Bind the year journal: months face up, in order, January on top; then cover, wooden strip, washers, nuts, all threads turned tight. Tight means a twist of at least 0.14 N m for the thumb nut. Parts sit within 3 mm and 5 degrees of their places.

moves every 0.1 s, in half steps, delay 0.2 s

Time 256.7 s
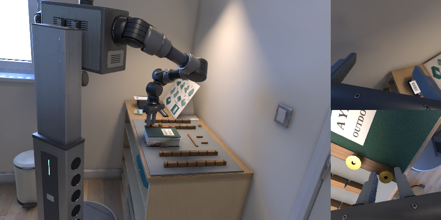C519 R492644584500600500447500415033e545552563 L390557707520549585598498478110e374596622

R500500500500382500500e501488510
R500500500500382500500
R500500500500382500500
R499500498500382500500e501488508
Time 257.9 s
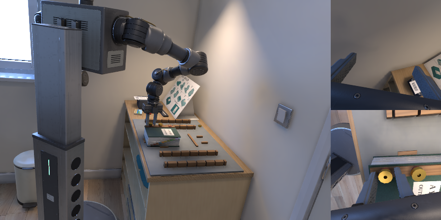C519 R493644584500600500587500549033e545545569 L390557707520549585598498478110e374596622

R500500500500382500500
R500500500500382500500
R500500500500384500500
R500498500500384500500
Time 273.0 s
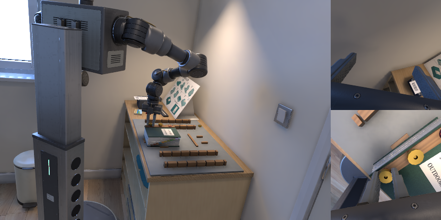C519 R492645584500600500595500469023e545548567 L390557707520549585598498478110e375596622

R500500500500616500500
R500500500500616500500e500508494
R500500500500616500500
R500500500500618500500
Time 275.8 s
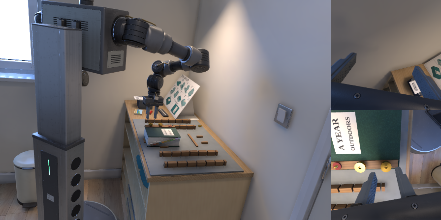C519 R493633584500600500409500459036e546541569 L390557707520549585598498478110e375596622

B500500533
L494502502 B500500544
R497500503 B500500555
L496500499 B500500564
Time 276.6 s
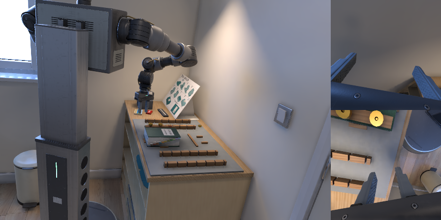C519 R477633606500600500423500437036e535541602 L345557698497549587600498505110e355596614

L497500499 B500500571
B500500565
B500500557
L504498499 B500500548
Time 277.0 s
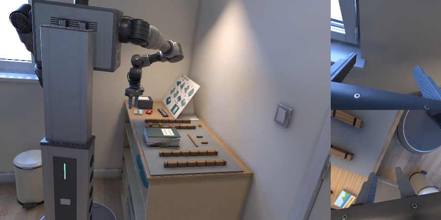C519 R459633621500600500438500421036e517541630 L311558682478549585596498526110e340596601

L504498501 B500500536
B500500523
R502500499 L503500501 B500500510
R504500499 L505500502
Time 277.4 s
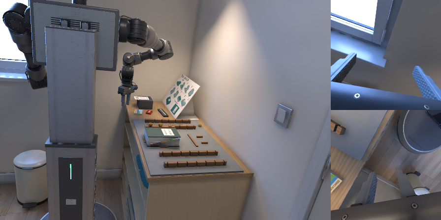C519 R447633628500600500449500414036e501541646 L292557669467549581592497539110e330596591

hold
hold
hold
L497500499
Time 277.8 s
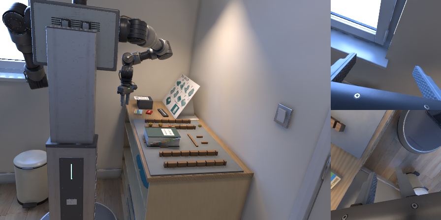C519 R447633628500600500450500413036e500541647 L292557668466549581592498540110e329596590

hold
hold
hold
R525506504498488505500
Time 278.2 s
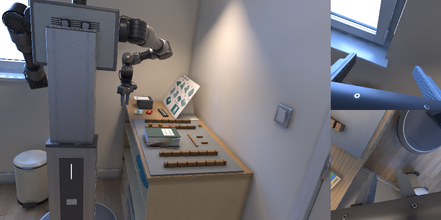C519 R447633628500600500450500413036e500541647 L292558668466549581592498540110e329596590

R550512510495476510500
R576516511495470510500
R593518512494466508500
R606518513495462504500
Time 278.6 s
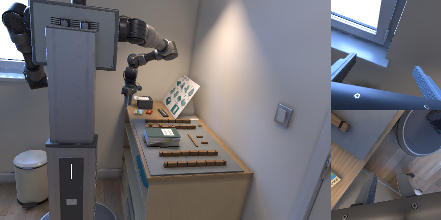C519 R454635630496600498460496408036e509540643 L291558668466549581592498540110e329596590

R613518513494458502500e579472436
R619518513496454501500e568468440
R626518515497452499500
R632518515499450498500
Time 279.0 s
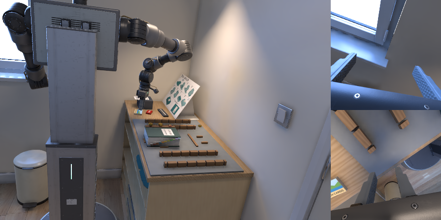C519 R477639632494599492488491401036e529536628 L292557668466549581592498540110e329596590

R634518514499450498500
R634520514499448496500
R634518514501446496500
R632518515503444497500e521486469
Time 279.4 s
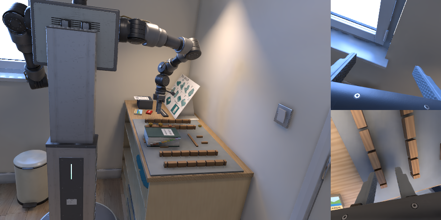C519 R506643636499599489524490404036e540531617 L292557668466549581592498540110e329596590

R632518513504444499500e515490478
R630518514504442499500
R632518513504440501500
R628518514505438502500
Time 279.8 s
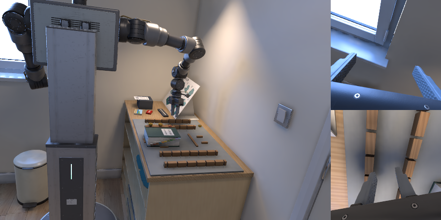C519 R535647639504600491561490421036e544529610 L292558668466549581592498540110e329596590

R621516513506436504500
R612516511505436507500e493532498
R600518512505442507500
R581520508504452505500
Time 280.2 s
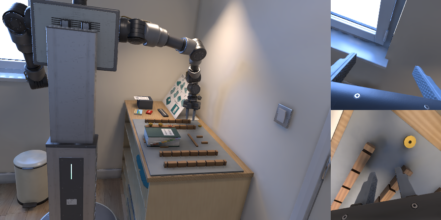C519 R562651642504600496590495456036e545531608 L292557668466549581592498540110e329596590

R560518507504462505500
R531510504503478503500
R509504501502492499500
hold
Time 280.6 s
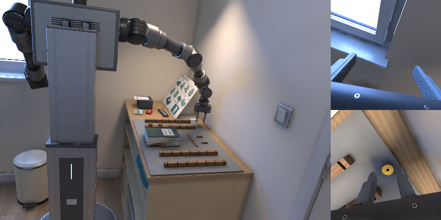C519 R578655643499600499599500488036e541541611 L292557668466549581592498540110e329596590

hold
R499504496500500500500
R497510492
R497522492
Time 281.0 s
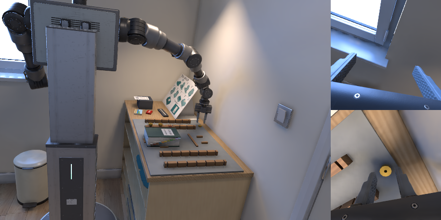C519 R578655643500600500599500489036e540542611 L292557668466549581592498540110e329596590

R499532496
R498530501
R501522502
R500512500
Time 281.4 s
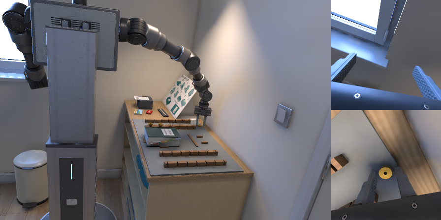C519 R578660642500600500599500489036e539547611 L292557668466549581592498540110e329596590

hold
hold
R500500500500500500464
hold
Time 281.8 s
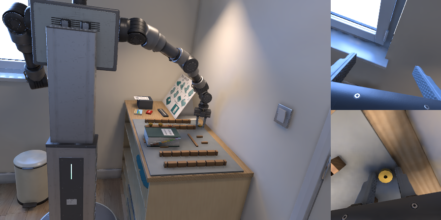C519 R578662642500600500599500489036e537551611 L292557668466549581592498540110e329596590

hold
hold
hold
hold
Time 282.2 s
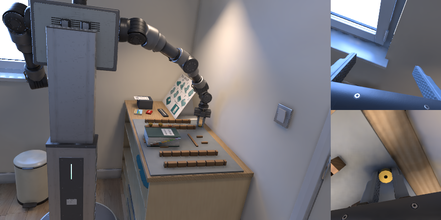C519 R578662642500600500599500489023e537551611 L292557668466549581592498540110e329596590

R500498500
R500486500
R500470500
R499454498
R496446495500498500500
R474444473503480501500
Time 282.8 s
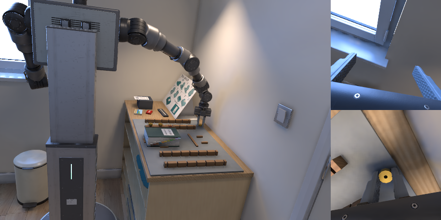C519 R578660643500600500599500489023e539547611 L292557668466549581592498540110e329596590

R446448449503458501500
R422452430504440501500
R408456418504426501500
R401462412503414501500
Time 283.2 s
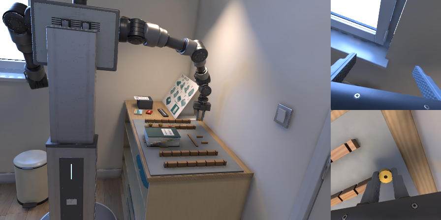C519 R572648637500600501600500505023e548530602 L292558668466549581592498540110e329596590

R401466412501408502500
R401470412498406501500
R399474411497404499500
R400476410497408499500
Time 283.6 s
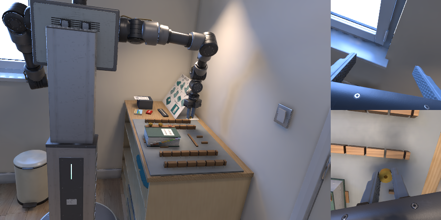C519 R552640619499600504579499561023e556519581 L292557668466549581592498540110e329596590

R403476411497416499500
R415482422497430499500
R429488438497444499500
R460496465497470499500
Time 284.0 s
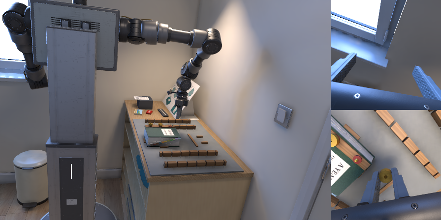C519 R531634600499600501524499597023e557515570 L292557668466549581592498540110e329596590

R488502489
hold
R500502500500500500500
hold
